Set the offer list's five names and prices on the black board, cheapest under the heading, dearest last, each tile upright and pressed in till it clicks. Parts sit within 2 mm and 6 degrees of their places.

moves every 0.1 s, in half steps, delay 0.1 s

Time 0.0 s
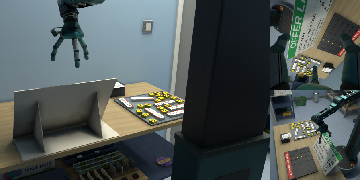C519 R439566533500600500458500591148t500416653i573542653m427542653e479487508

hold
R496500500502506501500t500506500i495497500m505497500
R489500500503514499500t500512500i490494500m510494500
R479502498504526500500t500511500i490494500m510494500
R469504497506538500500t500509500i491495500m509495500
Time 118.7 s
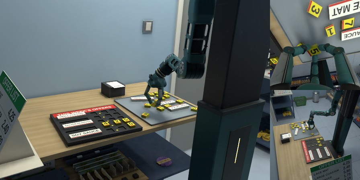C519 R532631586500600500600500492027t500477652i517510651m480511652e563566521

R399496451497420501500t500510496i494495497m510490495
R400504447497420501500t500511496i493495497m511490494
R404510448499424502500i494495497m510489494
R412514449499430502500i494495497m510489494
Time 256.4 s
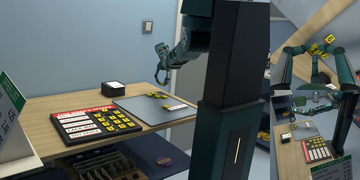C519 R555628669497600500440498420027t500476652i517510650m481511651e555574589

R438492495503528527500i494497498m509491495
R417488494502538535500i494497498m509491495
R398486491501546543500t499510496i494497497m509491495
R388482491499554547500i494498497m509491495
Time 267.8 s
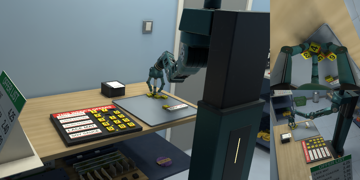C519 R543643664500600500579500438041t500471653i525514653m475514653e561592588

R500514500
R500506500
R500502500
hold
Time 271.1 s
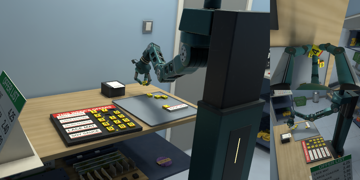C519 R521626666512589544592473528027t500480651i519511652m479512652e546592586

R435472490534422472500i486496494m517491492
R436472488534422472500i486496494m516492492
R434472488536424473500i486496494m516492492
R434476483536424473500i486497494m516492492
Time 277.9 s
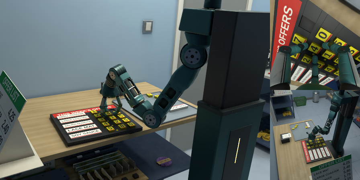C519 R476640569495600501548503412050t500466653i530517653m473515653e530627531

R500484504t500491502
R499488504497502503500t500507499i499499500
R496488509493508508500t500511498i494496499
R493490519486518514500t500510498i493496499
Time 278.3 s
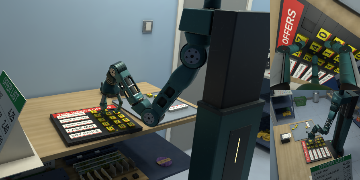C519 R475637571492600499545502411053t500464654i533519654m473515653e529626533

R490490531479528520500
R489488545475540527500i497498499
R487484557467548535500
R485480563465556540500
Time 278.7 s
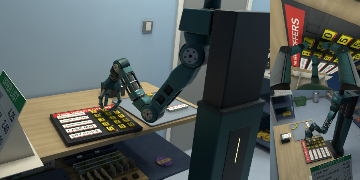C519 R472634579470594485519491402046t500469653i527516653m473515653e530623541

R484482569463562540500
R481482572464566538500
R479484571467570537500
R477482572468574533500
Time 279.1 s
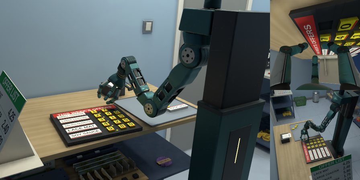C519 R467629594437577486478465409046t500469653i527516652m473515653e533622549

R476480574470576529500
R477478572472576523500
R480476574472578522500
R485474573474580522500
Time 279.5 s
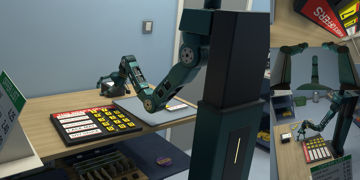C519 R462624611422562512444440443046t500469653i527516652m473515653e531618554

R491472574474580522500
R502472574474578522500
R513472573475578525500
R525474574477578527500
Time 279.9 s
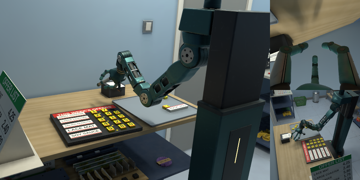C519 R463618628429554546437423493046t500469653i527516652m473515653e527612559

R539478573476578529500
R553482574475576531500
R566488579472574534500
R581498580469572535500
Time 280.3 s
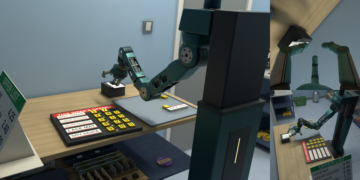C519 R475614645451551571466414538046t500469653i527516652m473515653e528607566

R594508574466570534500
R604518563462568533500
R608528552459568534500
R608534537457566533500
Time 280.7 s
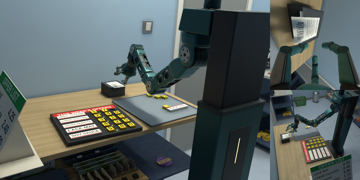C519 R497618659475562575515427566046t500469653i527516652m473515653e537602576

R604538520456566532500
R598536507453564527500
R594536500450564524500
R592534495448564519500
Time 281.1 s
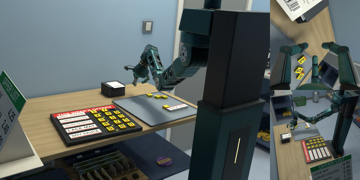C519 R520627661493582557562459567046t500469653i527516652m473515653e549599582

R589532491445564515500
R581526490448562512500
R571522489453556510500
R559520486459548508500
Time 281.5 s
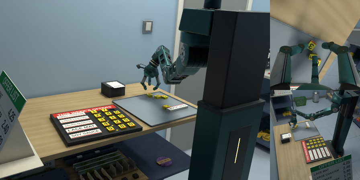C519 R538634658501597522590489541046t500469653i527516652m473515653e558591588

R546516486466538506500
R533512487474528505500
R521512491483520504500
R512514496491512501500
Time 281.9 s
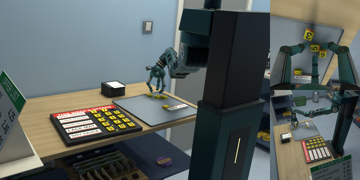C519 R545637654500600501598500520046t500469653i527516652m473515653e564586591

R504514500
R500512500
R500510500
R500508500
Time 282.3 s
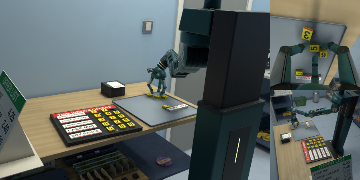C519 R546640654500600500598500518046t500469653i527516652m473515653e564586591

hold
hold
hold
R500512500500502500500
R501522498
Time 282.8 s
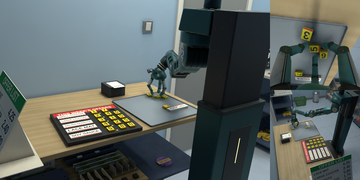C519 R546640654500600500598500518046t500469653i527516652m473515653e564586591

R501522498
R500514500
R499506502
R500502500
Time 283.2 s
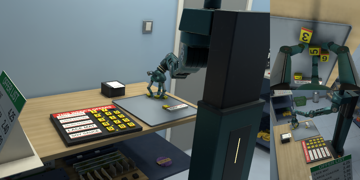C519 R546644654500600500598500517046t500469653i527516652m473515653e564587591

R500500500
hold
Rt500503500i498499500m503498500
Rt500509500i493496500m505497500
Rt500510500i491495500m505497500
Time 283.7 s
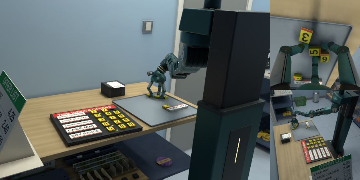C519 R546645654500600500598500517043t500470653i526515652m475515653e564587591

Rt500505500i496498500m505497500
Rt500502499i498499499m505497498
Rt500505497i493496496m511494495
Rt500508496i490495495m513493494
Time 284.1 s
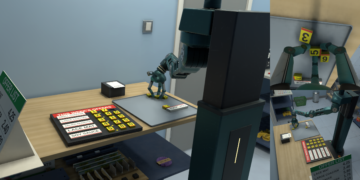C519 R546645654500600500598500517035t500475653i523513653m477514653e564587591

Ri491495496
Ri492496497
R500494500t500502499m508495497
R500486500t500503499i491495496m509495496
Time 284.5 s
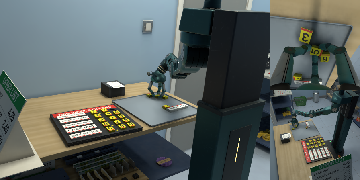C519 R546645654500600500598500517029t500480651i521512652m479512652e564587591

R500476500
R498472499
R494472504503492499500i491495497m510495496
R486474509507482498500m510495496
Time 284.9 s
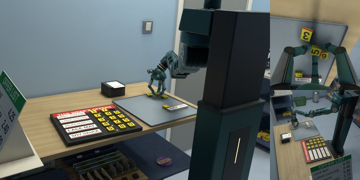C519 R546640654500600500598500518029t500480651i521512651m479512652e564586591

R473478515511468498500m510495496
R462482520516456498500m510495496
R452482524522442498500m510495496
R443480525529432498500m510495496
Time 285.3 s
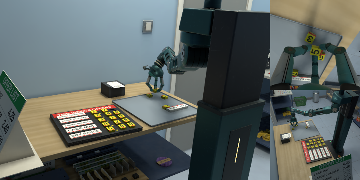C519 R539635658500599511590495544029t500480651i521512652m479512652e559578594

R441480525532426500500t500504499i490495496m511495496
R445484522534420500500t500503499i491495496m510495496
R450488519536420501500t500504498i489495495m511495495
R455492517535420503500t500505498i488494495m513494495
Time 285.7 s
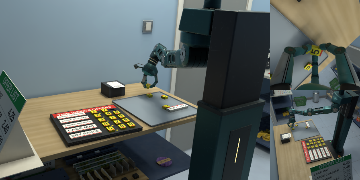C519 R527631664488594532552478582029t500480651i521512652m479512652e552574595

R459492512535420503500t500506498i487493494m514493494
R466490506535420503500i487493494m514493494
R470494499535420503500t500504499i489495495m512495495
R472492496536420501500t500505498i488494494m514494494
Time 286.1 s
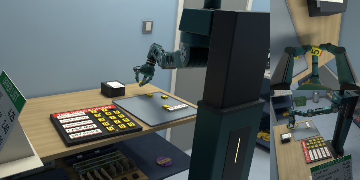C519 R518629667464583542499455589028t500481651i520512651m480512652e551578593

R475492488537420499500i487494494m514494494
R477492483537420497500t500506497i487494494m514494493
R480494473538422495500i487494494m514494493
R482494463540422492500i487494495m515494494
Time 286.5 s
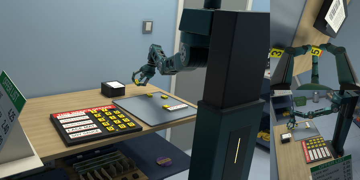C519 R512627664442573535452434558027t500481651i520512651m480512652e550587589

R483498450541424488500t500505498i487494494m515494494
R481500437544424487500i487494494m514494494
R480504419543426482500i487494494m515494494
R479506409543426478500i487494494m515494494
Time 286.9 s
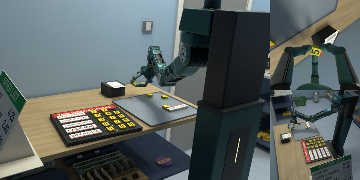C519 R508627652433571521428431501027t500481651i520511651m479512652e548602579

R473508398540426473500i487495494m515494494
R467510391538428467500i487495494m515494493
R459512388533428463500i487495494m515494493
R451512387528428459500i487495494m515494493
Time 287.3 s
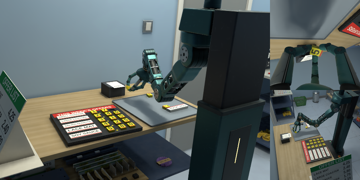C519 R502629629442581508430456444027t500481651i520511651m480512652e542616564

R444512389522428455500i487495494m515495494
R441514392518430453500i487495494m515495494
R442514401513436454500t500503499i489496496m513496495
R447512409511442459500t500501499i491497496m511497496
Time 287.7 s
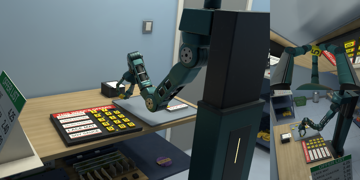C519 R490633605472596499461487409027t500481651i520511651m480512652e530619551

R458512426508452467500i491497497m511497496
R468512443506462472500t500502499i490497496m511497496
R479512460503472482500i490497496m511497496
R487514473502482490500i490497496m511497496
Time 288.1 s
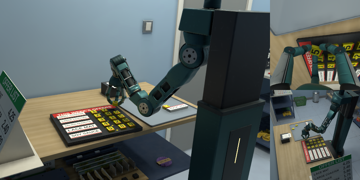C519 R482635590496600500491499400028t500480651i520512651m479512652e524620542

R494516487501492496500i490497496m511497496
R497516497i490497496m511497496
R500514500i490497496m511497496
R500510500t500502500i490497496m511497496
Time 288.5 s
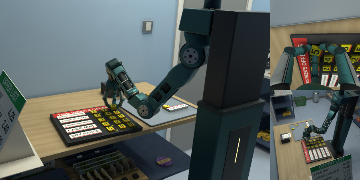C519 R481639587499600500497500400028t500480651i520512651m479512652e525621540

Ri490497496m511497496
Ri490497496m511497496
Ri490497496m511497496
Ri489497496m511497496
